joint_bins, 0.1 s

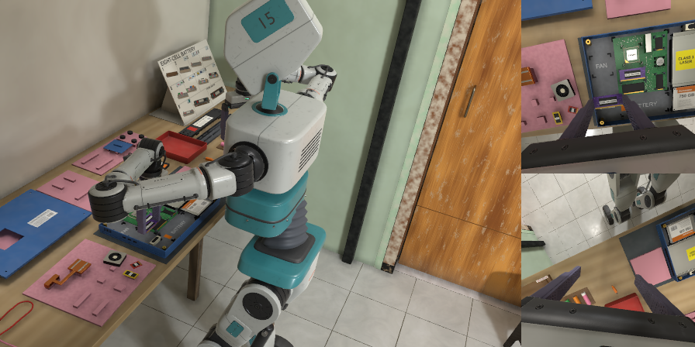R joints 96 88 -86 133 -83 97 -102, 304 -355 175, 0 0 -100, 55 83 0, 128. L joints 80 49 -91 127 -101 87 78, 346 174 73, 0 0 -100, 0 -100 0, 67. Torso joints 366. Base. Camera -409 1313 1094, 29 -81 -51, -91 -40 12

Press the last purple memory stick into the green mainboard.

128 128 128 128 128 128 128 255 129 115 127 122 127 129 134 112 128 128 128 128
